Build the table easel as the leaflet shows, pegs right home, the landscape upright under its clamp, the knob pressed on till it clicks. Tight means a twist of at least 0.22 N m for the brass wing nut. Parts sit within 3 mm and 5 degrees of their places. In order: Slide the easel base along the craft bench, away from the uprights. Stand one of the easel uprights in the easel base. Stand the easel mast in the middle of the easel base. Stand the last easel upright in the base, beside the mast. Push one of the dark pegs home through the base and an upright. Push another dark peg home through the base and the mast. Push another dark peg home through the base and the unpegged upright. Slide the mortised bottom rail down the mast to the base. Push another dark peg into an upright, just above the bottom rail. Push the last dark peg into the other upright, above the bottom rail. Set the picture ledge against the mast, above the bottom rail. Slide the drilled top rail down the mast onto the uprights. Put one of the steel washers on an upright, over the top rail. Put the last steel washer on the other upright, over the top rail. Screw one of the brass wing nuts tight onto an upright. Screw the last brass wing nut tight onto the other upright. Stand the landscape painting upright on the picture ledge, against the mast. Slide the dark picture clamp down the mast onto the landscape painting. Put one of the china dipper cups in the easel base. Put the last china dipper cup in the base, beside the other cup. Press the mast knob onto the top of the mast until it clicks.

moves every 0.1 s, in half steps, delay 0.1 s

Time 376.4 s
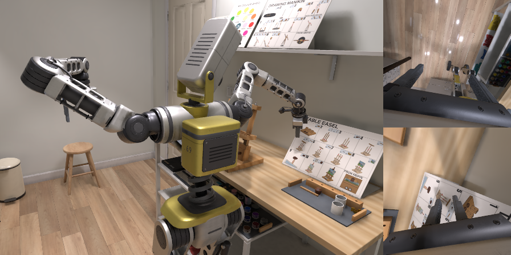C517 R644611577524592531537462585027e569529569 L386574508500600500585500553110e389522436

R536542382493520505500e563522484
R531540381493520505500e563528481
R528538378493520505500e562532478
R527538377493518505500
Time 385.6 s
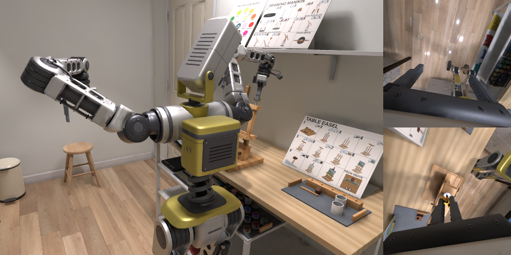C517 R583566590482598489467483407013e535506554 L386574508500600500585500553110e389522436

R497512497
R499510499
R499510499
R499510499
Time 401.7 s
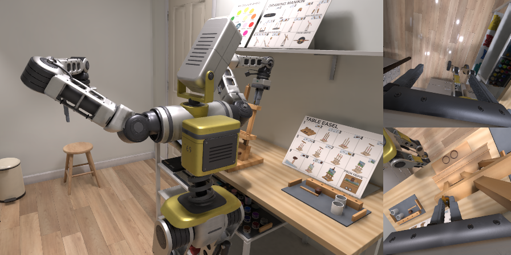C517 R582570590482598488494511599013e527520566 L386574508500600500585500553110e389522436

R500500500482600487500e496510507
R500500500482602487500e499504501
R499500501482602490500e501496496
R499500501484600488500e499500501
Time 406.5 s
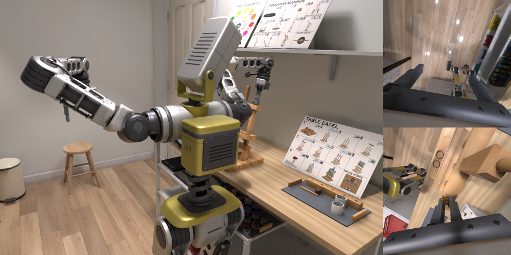C517 R582570590482598488549519585013e526521567 L386574508500600500585500553110e389521436

R500500500481602488500e500502500
R500500500482602487500e500498497
R500500500484600488500e500500500
R500500500484598488500e500502503
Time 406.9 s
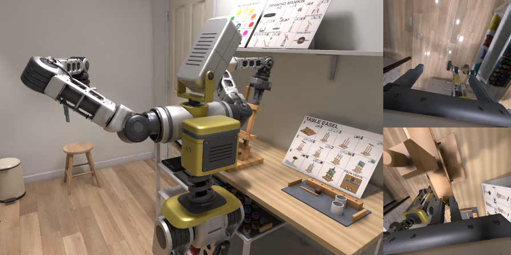C517 R582570590482598488595520524013e526521566 L386574508500600500585500553110e389522436

R500500500488568492500
hold
R500500500500504500500
hold
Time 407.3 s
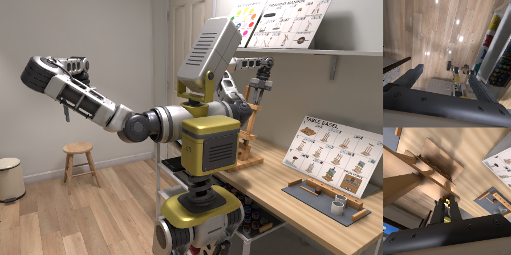C517 R582570590482598488598516484013e526522567 L386574508500600500585500553110e389521436

R500500500500500500531
hold
hold
hold
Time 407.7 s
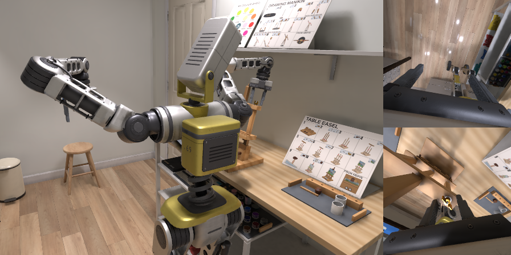C517 R582570590483598488598516484044e526522567 L386574508500600500585500553110e389522436

R500500500501498501500
R500500500507466504500
R500500500513426509500e509470481
R500500500516404512500
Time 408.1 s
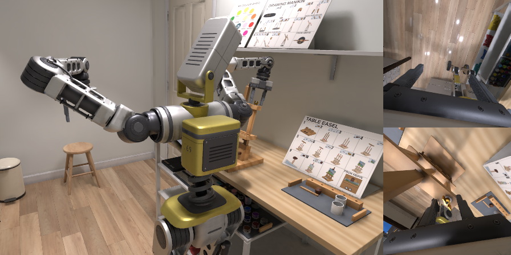C517 R582570590482598488597519512044e527519565 L386574508500600500585500553110e389521436

R500500500519400512500e515462471
R500500500519400512500
R500498500519400512500e521464470
R500498500519398512500
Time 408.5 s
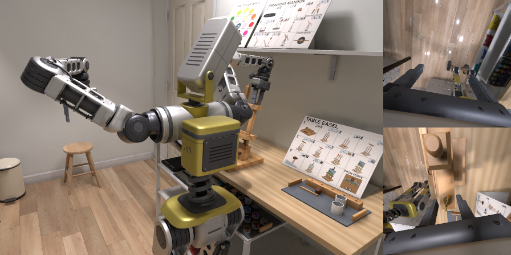C517 R582570590482598489559520578044e530511559 L386574508500600500585500553110e389522436

R500500500519398512500e527466470
R500500500518400513500
R500500500518400513500e515486486
R500500500519400512500e501498499
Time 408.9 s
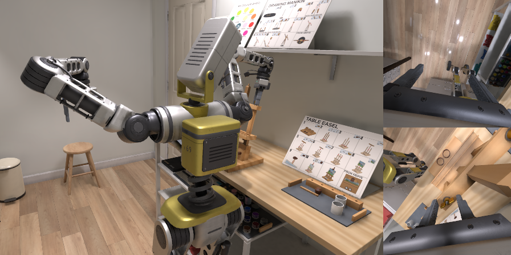C517 R582570590481598488486509599044e535506554 L386574508500600500585500553110e389522436

R499500501519400512500e497502503
R500500500519400512500e497502503
R501500499519400512500e500500500
R500500500519398512500e499502501
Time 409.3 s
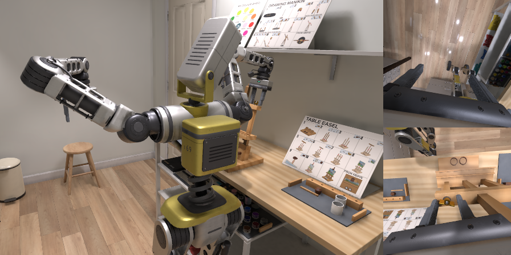C517 R582570590482598489422492561044e534506554 L386574508500600500585500553110e389521436

R500500500516402512460e501500499
R500498500512434508460
R500500500504474504465
R500500500
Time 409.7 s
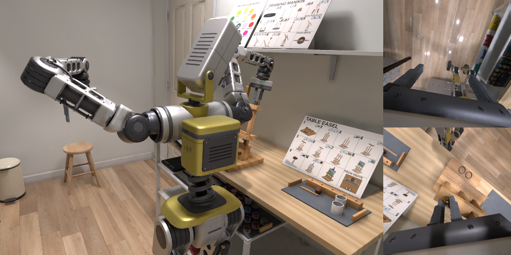C517 R582570590481598488403483516013e535505553 L386574508500600500585500553110e389522436

R500500500499502499500
R500500500494534495500
R500500500487576491500
R500500500481596488500e475532531
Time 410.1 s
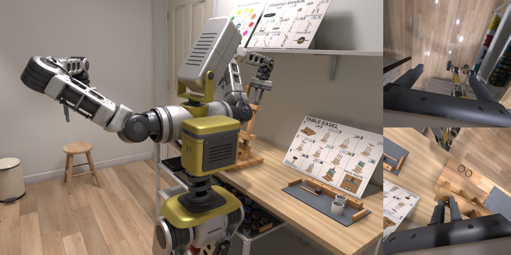C517 R582570590482598488410488543013e532508556 L386574508500600500585500553110e389522436

R500500500481600488500
R500500500481600488500e480532528
R500500500481600488500
R500500500481602488500e486534525
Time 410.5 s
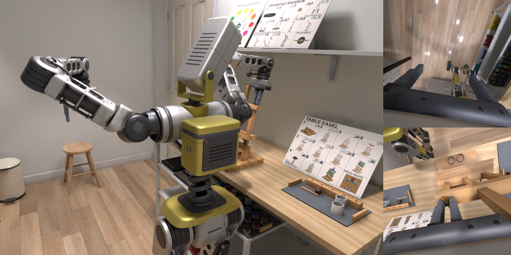C517 R582570590482598488465505593013e528515563 L386574508500600500585500553110e389521436

R500500500481602488500
R500500500481600488500e493526517
R500500500481600488500e498510506
R500500500481602488500e500500500
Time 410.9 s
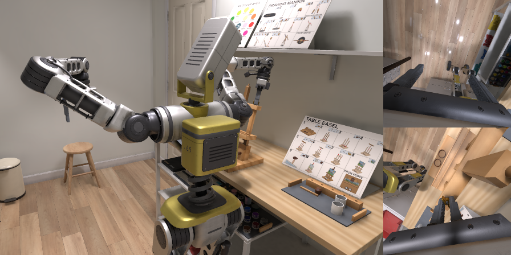C517 R582570590482598488540518590013e526521566 L386574508500600500585500553110e389522436

R500500500481602488500e500500500
R500500500484600488500e500500500
R500500500484600488500e500498497
R500500500481602488500e500500500
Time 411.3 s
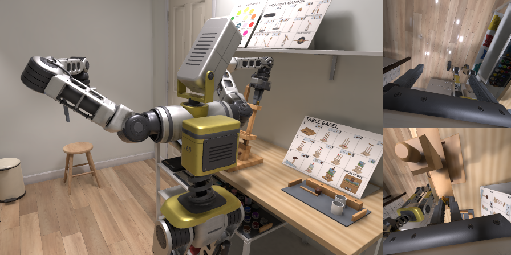C517 R582570590482598488592521534013e526521566 L386574508500600500585500553110e389522436

R500500500482600490500e500502503
R500500500488566492500
R500500500497526497500
R500500500500506500500
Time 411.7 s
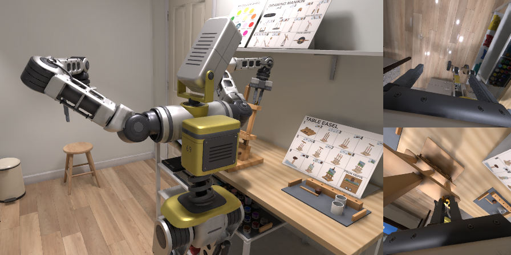C517 R582570590482598489598516484013e526522567 L386574508500600500585500553110e389521436

hold
R500500500500500500531
hold
hold
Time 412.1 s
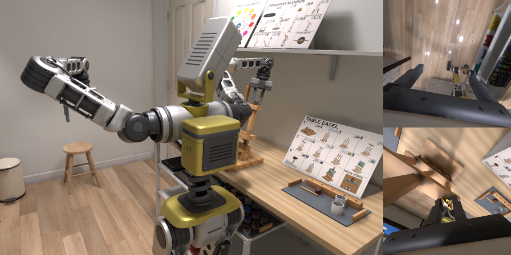C517 R582570590482598488597516484044e526522567 L386574508500600500585500553110e389521436

hold
R500500500501496501500
R500500500507466504500e505482488
R500500500513426509500
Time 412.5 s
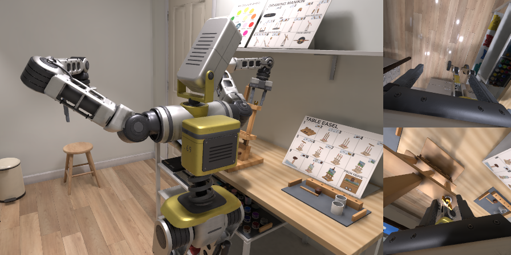C517 R582570590482598489598517495044e526521566 L386574508500600500585500553110e389521436

R500498500516404512500e513464474
R500500500519400512500
R500500500519400512500e517464472
R500500500519400512500
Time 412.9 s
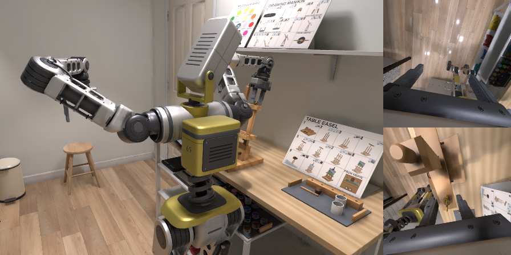C517 R582570590482598489573521565044e529513561 L386574508500600500585500553110e389522436

R500498500519398512500e524464470
R500500500518398513500
R500500500519400512500
R500500500519400512500e515484484
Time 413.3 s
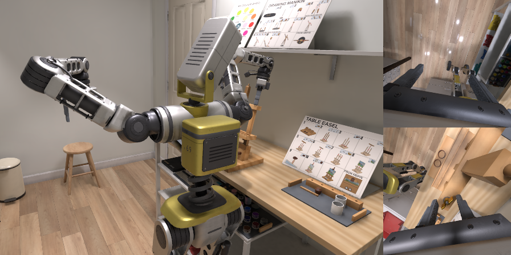C517 R582570590482598489505513599044e534506555 L386574508500600500585500553110e389521436

R500498500519400512500e505496494
R500500500519400512500e500502503
R500500500519400512500e499502504
R500500500518398513500e501500501
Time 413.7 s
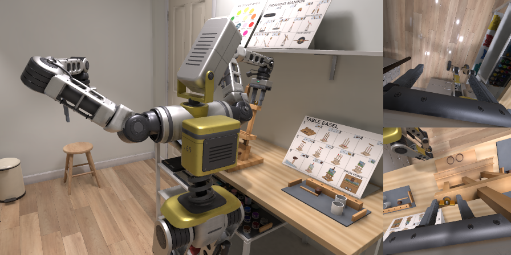C517 R582570590481598489434496575044e534506554 L386574508500600500585500553110e389521436

R500500500516398512500e500502503
R500500500518402510460e500500500
R500500500512434508460
R500500500504474504471
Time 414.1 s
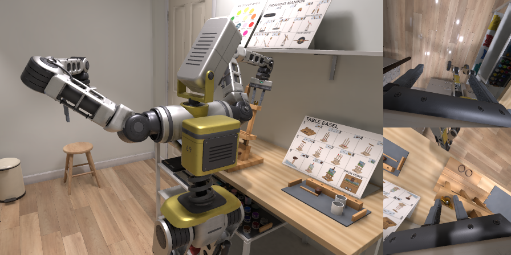C517 R582570590482598488403484518013e535505554 L386574508500600500585500553110e389521436

hold
R500500500500504500500
R500500500494536495500
R500500500487574491500
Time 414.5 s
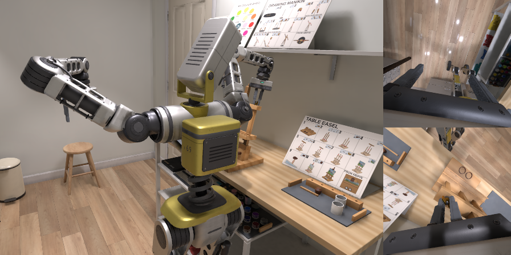C517 R582570590482598488405486527013e534506555 L386574508500600500585500553110e389521436

R500500500484596488500e478530528
R500500500481600488500
R500500500481600488500e482532527
R500500500482602487500
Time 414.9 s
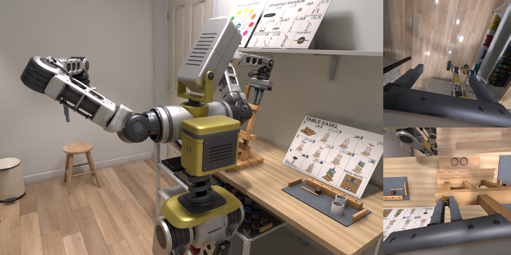C517 R582570590482598488448501585013e529513561 L386574508500600500585500553110e389522436

R500500500482602487500
R500500500482600490500e489532525
R500500500482600490500e495520514
R500500500482600487500e496512507
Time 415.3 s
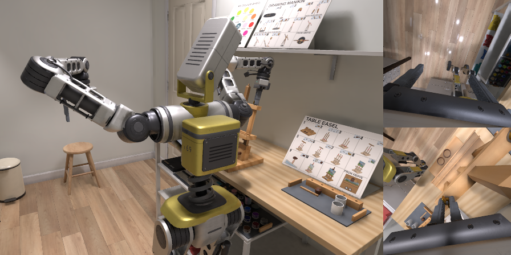C517 R582570590482598488522516596013e526520566 L386574508500600500585500553110e389521436

R500500500482602487500e499504501
R500500500482602487500e499498499
R500500500482600487500e500500500
R500500500482600487500e500500500
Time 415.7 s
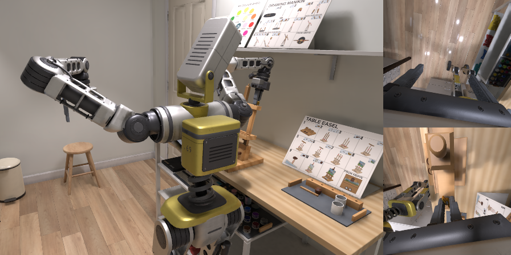C517 R582570590482598488583521551013e526521567 L386574508500600500585500553110e389522436

R500500500482602487500e500498500
R500500500484600488500e500500500
R501500501488566492500
R501500501496526496500
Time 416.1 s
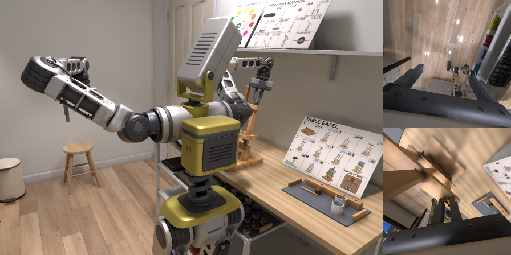C517 R582570590482598488598516486013e526522567 L386574508500600500585500553110e389522436

R500500500
hold
R500500500500500500531
hold
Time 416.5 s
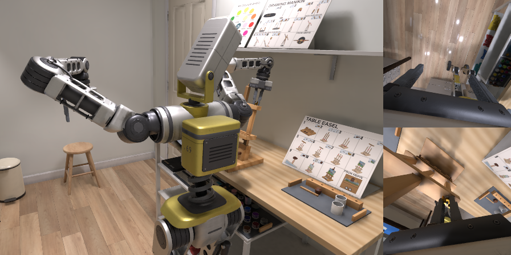C517 R582570590482598488597516484013e526522567 L386574508500600500585500553110e389522436

hold
hold
R500500500501496501500
R500500500507466504500e505482488
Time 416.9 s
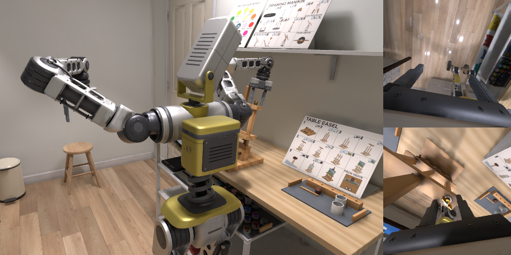C517 R582570590482598489598516485044e526522567 L386574508500600500585500553110e389522436

R500500500513426509500
R500498500519404512500e511464475
R500500500519400512500e514460472
R500500500519400512500
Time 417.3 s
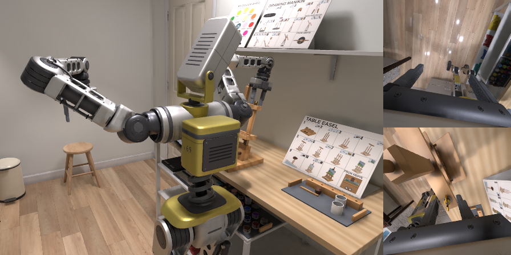C517 R582570590482598489585521549044e528515562 L386574508500600500585500553110e389521436

R500500500519400512500e520466472
R500500500519400512500
R500500500519398512500e525466469
R500500500518398510500
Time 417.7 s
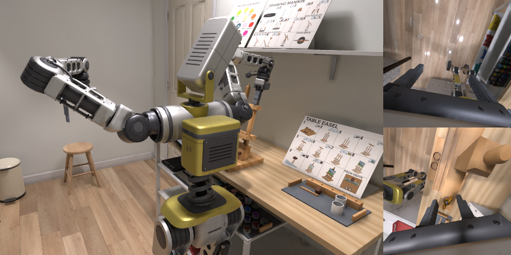C517 R582570590482598489524515596044e533507556 L386574508500600500585500553110e389521436

R500498500518400510500e512490489
R500500500518400513500e503500500
R500500500518400513500e501500501
R500500500519400512500e500500500
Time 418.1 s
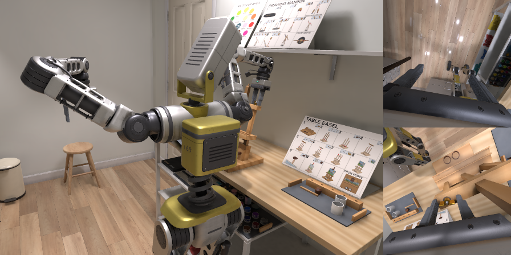C517 R582570590481598488450501587044e535506554 L386574508500600500585500553110e389521436

R500500500519400512500e497504503
R500500500519398512500e499502501
R500500500516400512460e503496497
R500500500512434508460
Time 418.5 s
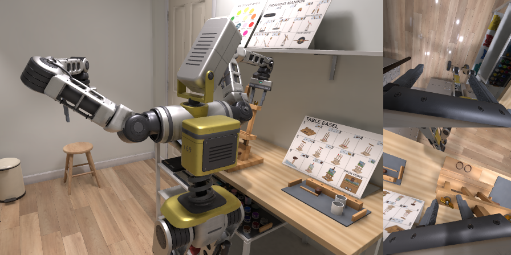C517 R582570590482598488405486527032e535506554 L386574508500600500585500553110e389521436

R500500500506474502468
R500500500
R500500500500504500500
R500500500493538496500
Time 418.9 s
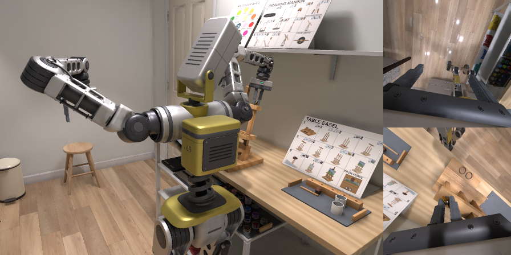C517 R582570590482598488403484517013e535505553 L386574508500600500585500553110e389521436

R500500500484582491500
R500500500481606488500e475534531
R500500500479610487500
R500500500479610487500e481536531
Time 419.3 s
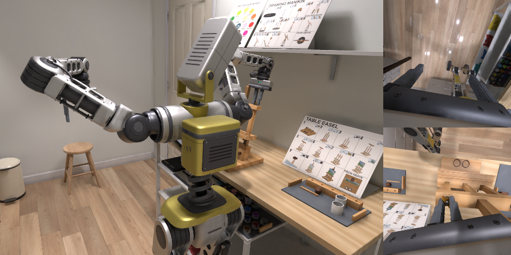C517 R582570590482598488437498578013e530512560 L386574508500600500585500553110e389522436

R500500500479610487500
R500500500479610487500e486538528
R500500500481608488500
R500500500488574492500
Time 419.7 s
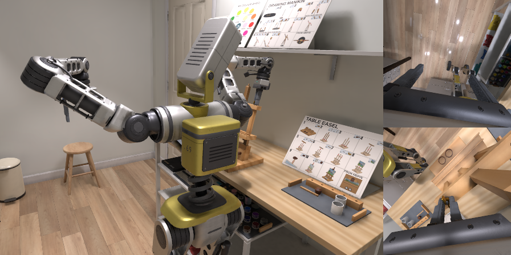C517 R582570590482598488515515598013e526521566 L386574508500600500585500553110e389522436

R500500500494530498500
hold
hold
R499500501499514499500e504488493
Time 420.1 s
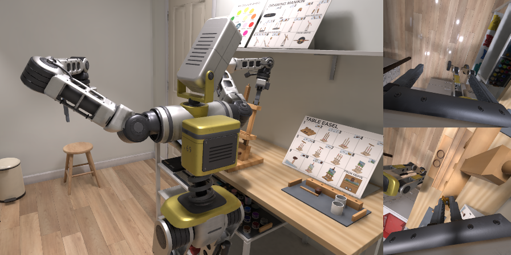C517 R582570590482598488528516595013e526522567 L386574508500600500585500553110e389522436

R499500501494528498500e504484490
R500500500494534498500
R501500501494536498500
R500500503493536496500e500508506
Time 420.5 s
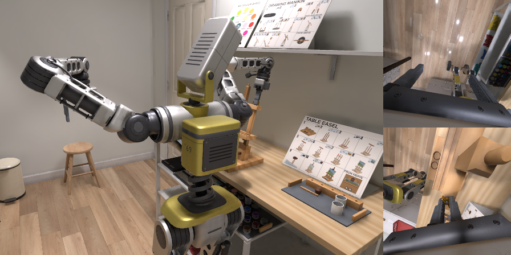C517 R582570590482598488549519585013e526522567 L386574508500600500585500553110e389521436

R499500501493536496500e500498497
R499500501496536496500e502492494
R500500503496536496500
R500500503493536496500e500504503
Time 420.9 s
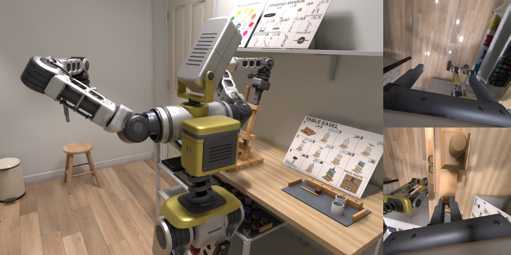C517 R582570590482598489569521569013e526521567 L386574508500600500585500553110e389522436

R500500503493536496500e501498499
R500500503496528496500
R500500503497520497500e500494497
R500500503499516499500
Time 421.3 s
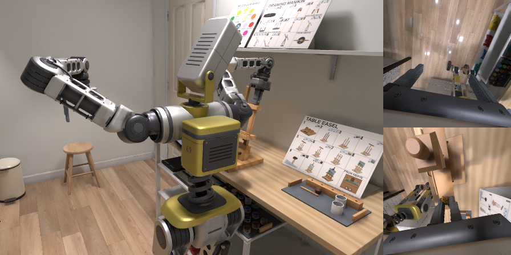C517 R582570590482598488581522555013e526521566 L386574508500600500585500553110e389521436

R500500503499516499500
R500500503499516499500
R500500503499516499500
R500500503499516499500
